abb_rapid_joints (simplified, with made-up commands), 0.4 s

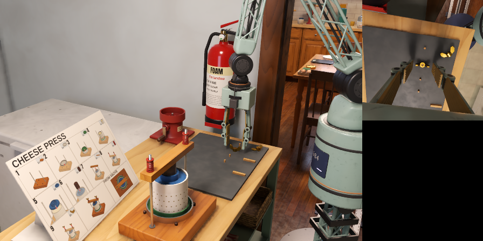R joints 6 30 142 0 9 -60, 503 -51 926, 0 0 -100, -80 60 0, 66. Torso joints 155. Base. Camera 938 1283 1582, -14 -92 -38, -99 15 1
MoveAbsJ [6.3,30.1,141.6,0.4,8.5,-59.6], v10, fine, tool0;
g_MoveTo 66.4;
Set_torso [155.5];
Set_base [0.0,0.0,0.0];

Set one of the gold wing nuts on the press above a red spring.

MoveAbsJ [6.2,31.5,141.9,0.4,6.7,-59.6], v40, fine, tool0;
Set_base [0.0,0.1,0.0];
